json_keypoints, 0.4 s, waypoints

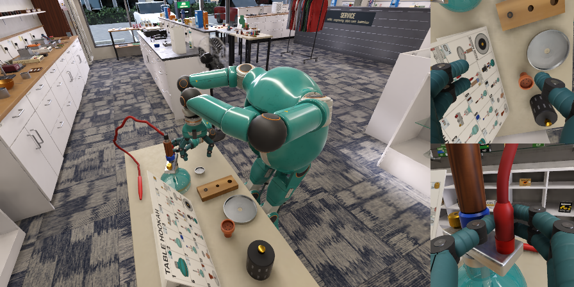R 502 -154 206, 96 26 5, 26 -97 0, 15, tips 0 -14 145, 12 18 147, -12 18 146. L 443 76 313, 1 1 -100, -95 32 -1, 74, tips 0 46 146, 12 -45 146, -12 -45 147. Base. Camera 615 698 818, -30 -76 -58, -92 40 -4
{"right": {"points": [386.0, -185.0, 201.0, 497.1, -136.8, 206.5, 506.2, -170.4, 206.5], "thumb": [0.0, -14.2, 144.7], "index": [11.5, 17.7, 146.6], "middle": [-11.5, 17.5, 146.0]}, "left": {"points": [441.8, 75.4, 432.7, 398.5, 91.2, 312.3, 487.8, 61.2, 313.2], "thumb": [0.0, 46.2, 145.7], "index": [11.5, -45.2, 146.4], "middle": [-11.5, -45.1, 146.6]}, "base": [0.0, 0.0, 0.000]}

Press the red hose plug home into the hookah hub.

{"right": {"points": [385.0, -185.6, 202.0, 498.0, -144.2, 207.6, 503.3, -163.6, 207.6], "thumb": [0.0, 19.6, 123.7], "index": [11.5, -10.6, 133.3], "middle": [-11.5, -10.6, 132.9]}, "left": {"points": [440.6, 74.6, 433.5, 397.3, 90.4, 313.0, 487.0, 60.2, 314.0], "thumb": [0.0, 46.5, 145.7], "index": [11.5, -45.4, 146.8], "middle": [-11.5, -45.3, 146.9]}, "base": [-0.7, -0.4, 0.000]}
